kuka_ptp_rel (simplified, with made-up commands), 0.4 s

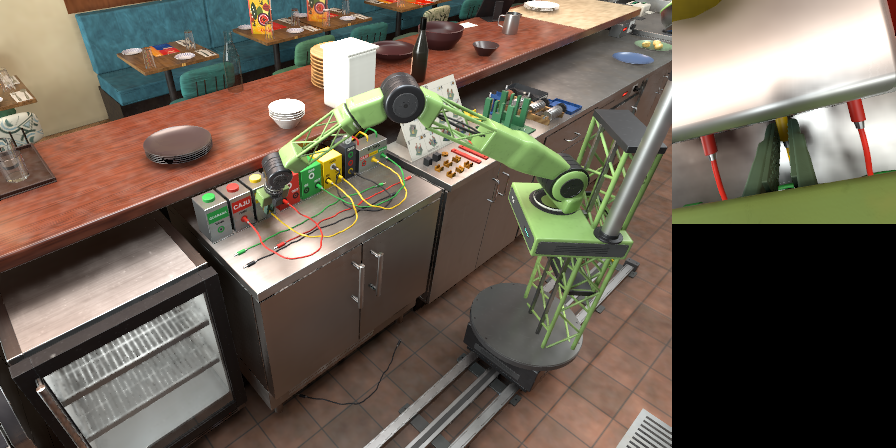R joints -9 58 68 -26 44 72, 1121 94 907, 26 -27 -93, -72 -70 0, 12. Torso joints 656. Base. Camera 763 1441 1913, 6 -79 -61, -100 -7 -1

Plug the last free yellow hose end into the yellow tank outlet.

PTP_REL {A1 0.47, A2 0.31, A3 -0.58, A4 -0.63, A5 -0.20, A6 -0.04}
GRIP(0.0)
SET_base({forward 0.1, left 0.0, turn_left 0.05})
